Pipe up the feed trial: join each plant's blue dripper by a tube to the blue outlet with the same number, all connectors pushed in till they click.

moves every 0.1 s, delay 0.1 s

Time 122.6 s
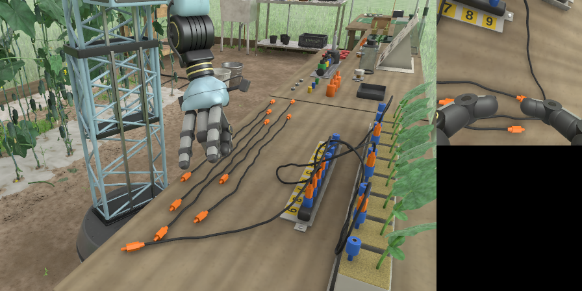C527 R500593419524590463472470409027t500474658i530625657m500524660r470624657e472418467

R457500458507483513500
R460500460506483511500
R461499461507484510500e448514480
R461501461508484509500e450519481
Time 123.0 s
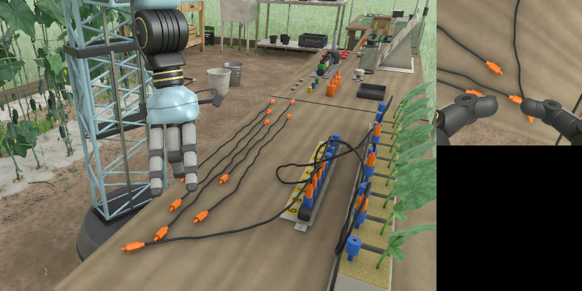C527 R482593401514596476502476403027t500474658i530625657m500524660r470624657e451420458

R459505458509482509500e450529480
R459513458509482508500e458539479
R467526467507487506500
R480536480504492504500
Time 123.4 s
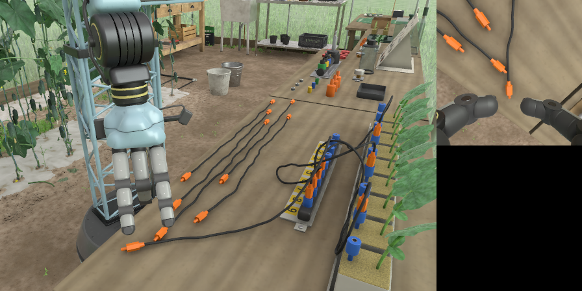C527 R465595384505599491529490405027t500474658i530625657m500524660r470624657e431432449

R492536492501496502500
R497528498
R500515501
R501505501
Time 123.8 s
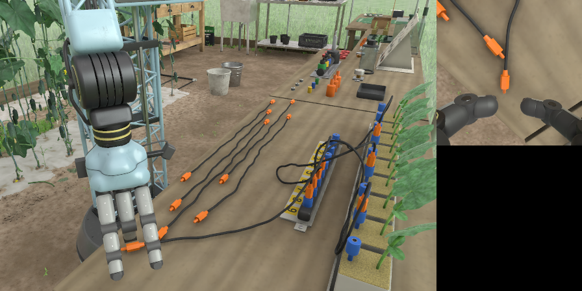C527 R459609379502600496537495407027t500474658i530625657m500524660r470624657e428447444

hold
hold
R502507501
R504515503
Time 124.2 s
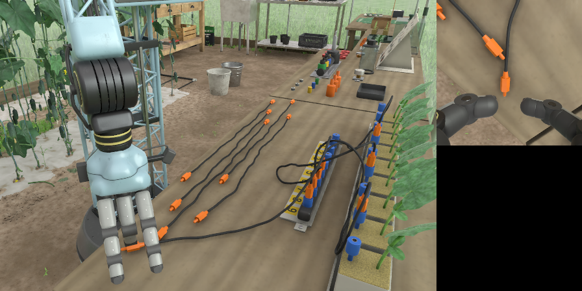C527 R459610379502600495537495407027t500474658i530625657m500524660r470624657e429447444

R504520504500501501500
R503519503
R502517503500501500500
R501513502t500501500m500499500
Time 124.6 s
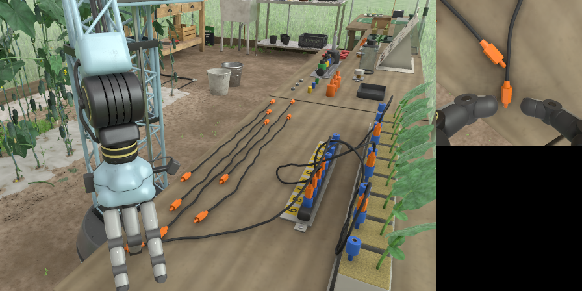C527 R460617380501600495536495407027t500474658i530625657m500524660r470624657e432453443

R500510501t500504500m500495500
R501506500
R501503500t500504500m500495500
R500501500t500503500m500495500
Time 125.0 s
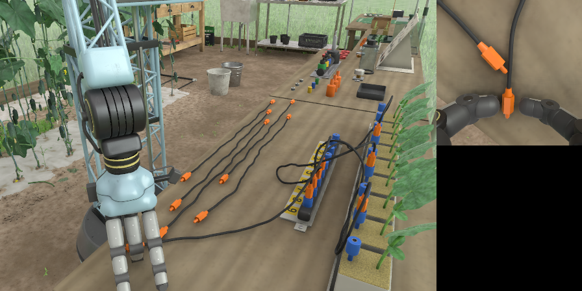C527 R461621380502600495535495407021t500477658i530625657m500521660r470624657e432456442

Rt500503500m500496500
Rt500503500m500495500
Rt500504500m500495500
Rt500504500m500495500
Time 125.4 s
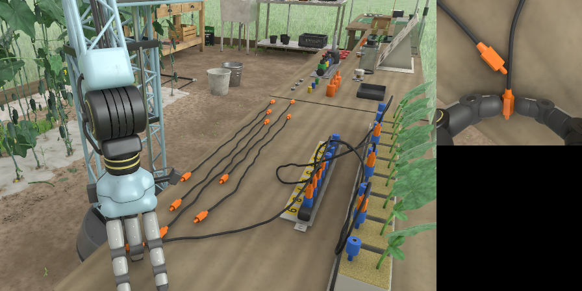C527 R461622380502600495535495407012t500480658i530625657m500515660r470624657e432457442

Rt500501500m500499500
Rt500502498i500498502m500496497r500498502
Rt500503498i500496504m500494497r500496503
R500499500i500495505r500497503
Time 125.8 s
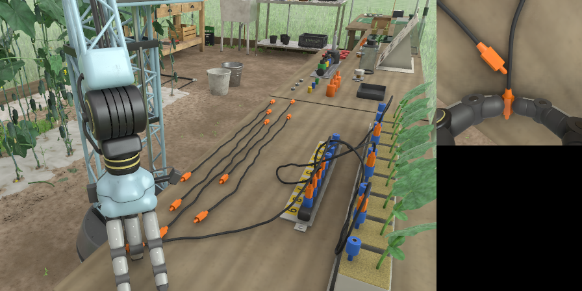C527 R461622380502600495535495407008t500482658i530625657m500513660r470624657e432457442

R500498500i500497503r500497502
R500496500t500504498m500494497r500496503
R500494500i500499501m500493497
R500489500t500505498m500492496r500496503
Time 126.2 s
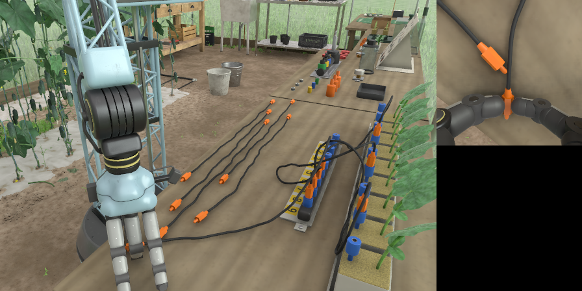C527 R461621380502600495535495407006t500482658i530620661m500512660r470619662e432456442

R500484500
R500477500t500506497i500499501m500490495r500497502
R500471500
R501459500t500507497i500498501m500489494r500497502
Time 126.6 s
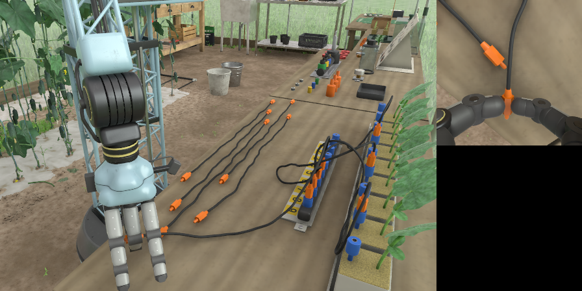C527 R461615380502600495535495407006t500482658i530620662m500512660r470615664e432450443

R501449500t500508496i500498501m500488493
R504440499499502499500e492454516
R509438498497504498500i500495504m500486492r500498502e492453519
R521445495493509494500t500509495i500494504r500498502e501456520
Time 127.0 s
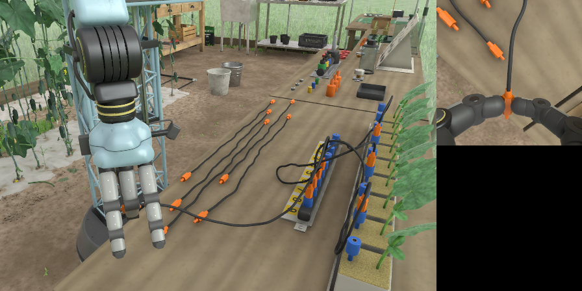C527 R462595380502600494534493406006t500483658i530617663m500512660r470613666e430434448

R535457493489515490500i500494504m500485491r500497502e512463519
R544475492487519487500
R547490491485520486500t500510495i500498502m500483490r500498501
R547499490485519484500
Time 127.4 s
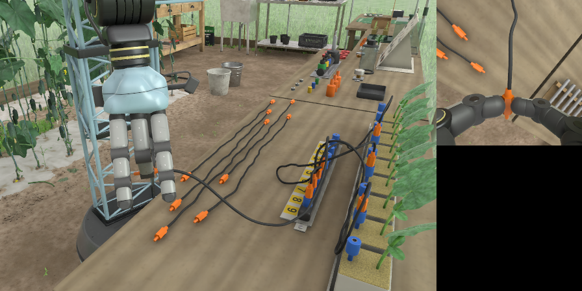C527 R474576377512597478514477404005t500483658i530611668m500512660r470610668e434419456

R549499490485518482500t500511494i500497502m500482489r500498501
R547500490486517480500i500499500m500481488
R548500490486516479500
R548501489487515477500t500512493i500498501m500480487r500498501
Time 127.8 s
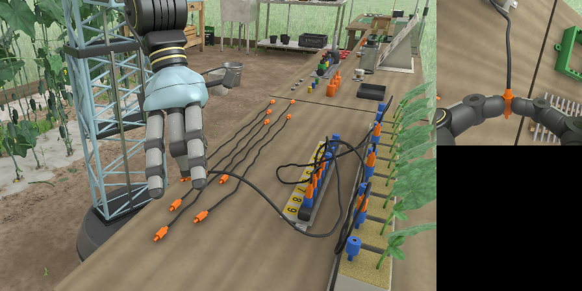C527 R495575373526585455481459411005t500483658i530608670m500512660r470608669e448418458

R549501489488513476500
R548501489488511474500t500513493i500496502m500479486r500498501
R548501488489509473500
R548501488491506471500t500514492i500498501m500477485r500498502
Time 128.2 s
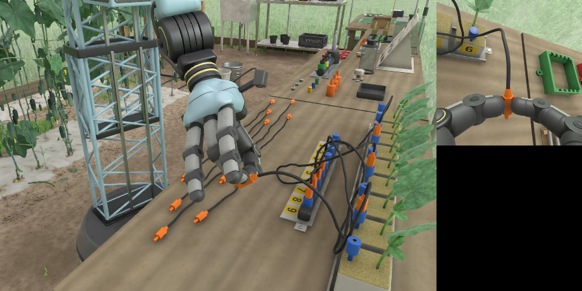C527 R516574368541565436450457425005t500483658i530606670m500512660r470606670e451428454

R549501488492503470500e478560475
R546501488492501470500t500514491i500498501m500476483r500497502e482565478
R546501488493499471500e499561485
R545503488494498471500t500515491i500497502m500475482e517558492
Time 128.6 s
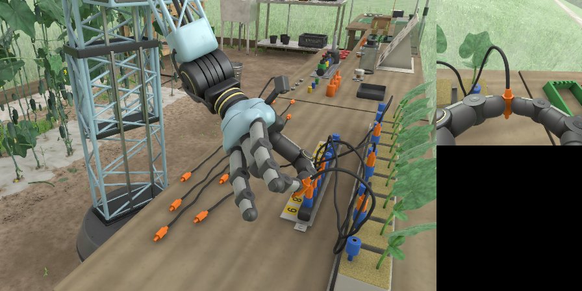C527 R536574363557538427431474433005t500483658i530604671m500512661r470604672e445450445

R545507489495496471500t500516490m500474481r500498501e531558498
R534519493496496478500e528559500
R521529496497497486500i500498501m500473480r500497501e516556500
R508529498498499493500e506544501
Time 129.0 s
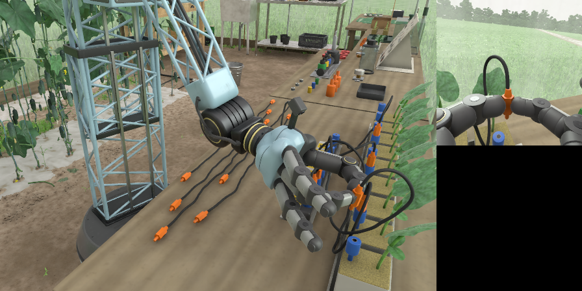C527 R554576358569510428428496431005t500483658i530601673m500512661r470601673e454472443

R502525500t500519488i500497501m500471479r500498501e503532501
R500516500e503518501
R499507500500500500500t500520487i500498501m500470478r500498501
hold
